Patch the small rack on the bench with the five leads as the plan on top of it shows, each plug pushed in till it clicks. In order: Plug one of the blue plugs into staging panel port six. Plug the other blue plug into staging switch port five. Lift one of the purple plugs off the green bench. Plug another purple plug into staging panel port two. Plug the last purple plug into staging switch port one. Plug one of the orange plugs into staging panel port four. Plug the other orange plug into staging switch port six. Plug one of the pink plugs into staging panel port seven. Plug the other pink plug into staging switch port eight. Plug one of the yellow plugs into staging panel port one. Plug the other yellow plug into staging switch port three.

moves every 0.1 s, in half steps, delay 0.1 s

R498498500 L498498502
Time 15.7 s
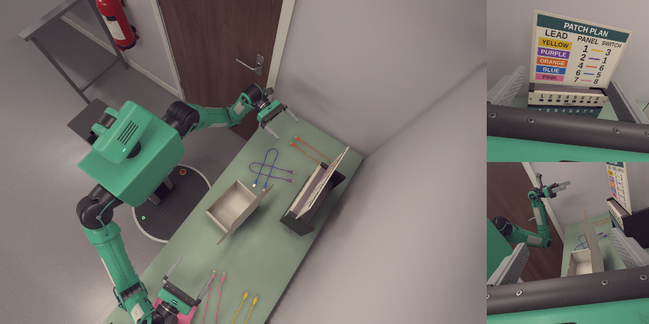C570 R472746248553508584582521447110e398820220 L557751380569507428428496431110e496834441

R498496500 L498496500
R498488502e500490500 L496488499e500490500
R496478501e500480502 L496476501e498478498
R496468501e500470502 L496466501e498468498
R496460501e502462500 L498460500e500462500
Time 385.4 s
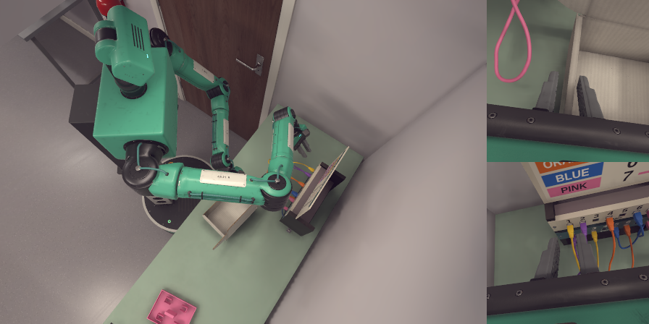C570 R582779364557569457440500420023e531708303 L515830332551571451431500428030e479786452

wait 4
L498500500
hold
hold
hold
L498498500500500500493
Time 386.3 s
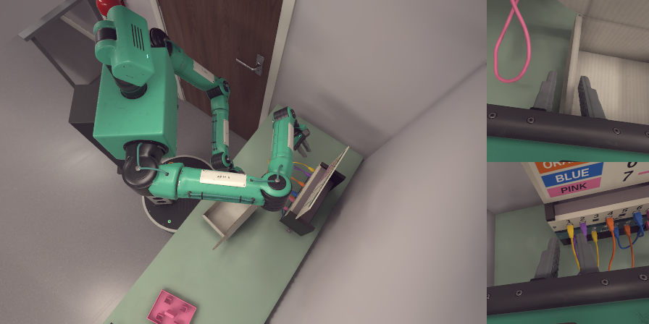C570 R582779364557569457440500420023e531708303 L515830332551570451431500427030e479786452

hold
hold
hold
L491490507
L479472517
L470456526
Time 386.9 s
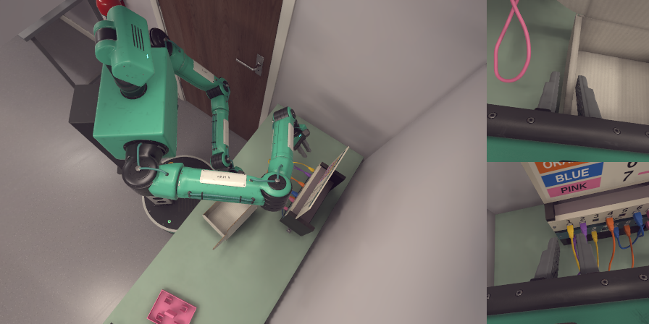C570 R582779364557569457440500420023e531708303 L514828333551571451431500428023e479786453

L465444532e496496530
L466440530
L471440522
L479442517
L488446511
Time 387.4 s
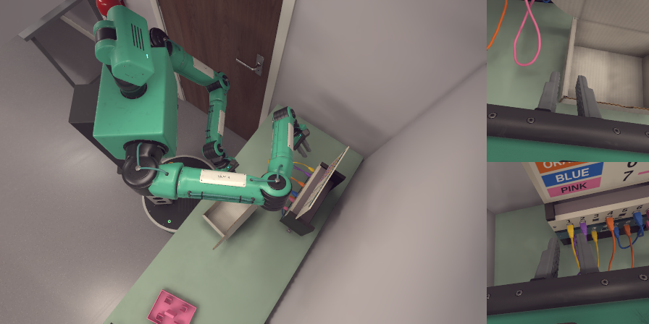C570 R582779364557569457440500420023e531708303 L505811341551570451431500428023e480784460

L493452507500500500537
L496460501
L496472499
L496484499
L498496500
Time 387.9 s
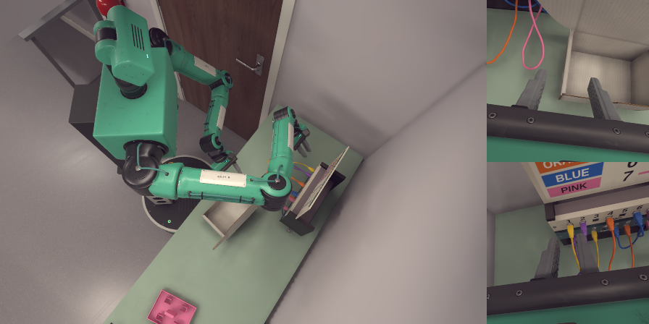C570 R582779364557569457440500420023e531708303 L505802342551570451431500428060e483782459

hold
hold
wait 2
R476492499
R452486497500498500537e499490490
R436482495e499486490
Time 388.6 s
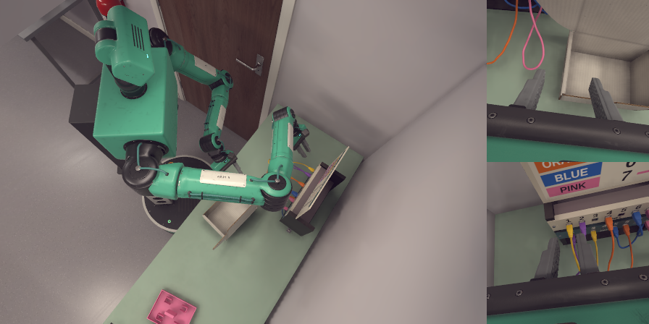C570 R578778364558569457441500420029e531707301 L505802342551571451431500428060e483782459

R430480494e499488490
R432482495
R440484496
R446484497
R450486497e501480508 Le500498500
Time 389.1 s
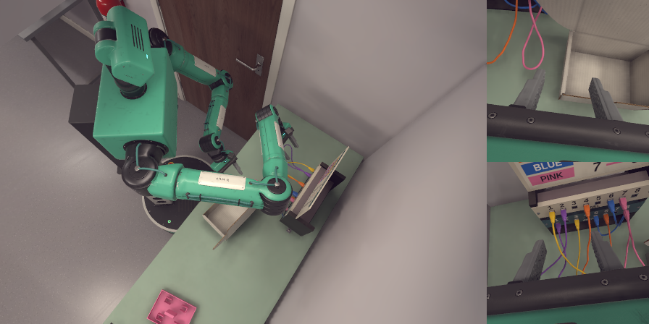C570 R562774363558569458441500419060e530704299 L505802342551571451431500428060e483782459

R458488498498502500500e500466512
R466490499e500476512 Le496502499
R478494501
R492496499
hold
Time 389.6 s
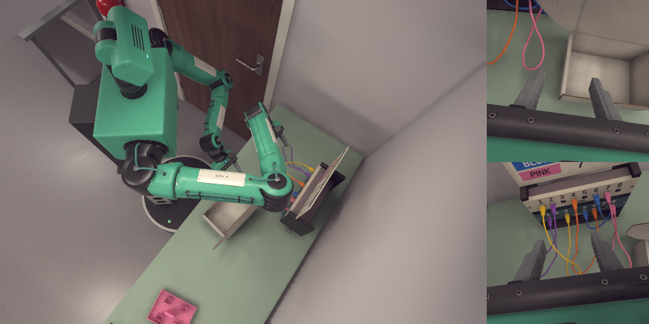C570 R554771363558569457440500420060e531699301 L505802342551571451431500428060e482783459

hold
hold
hold
hold
hold
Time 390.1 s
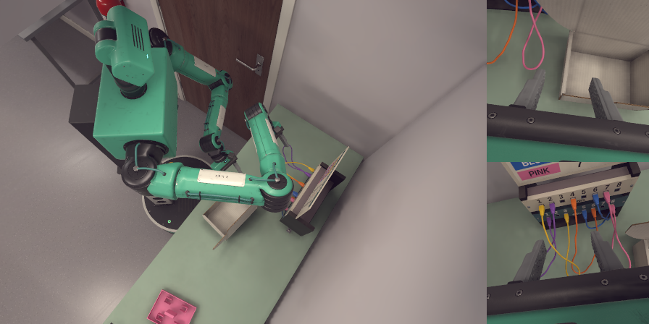C570 R554771363558569457440500420060e531699301 L505802342551571451431500428060e482783459

hold
hold
hold
hold
hold
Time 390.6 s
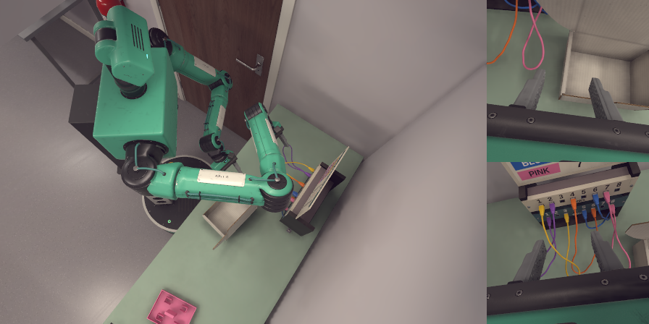C570 R554771363558569457440500420060e531699301 L505802342551571451431500428060e482783459

done
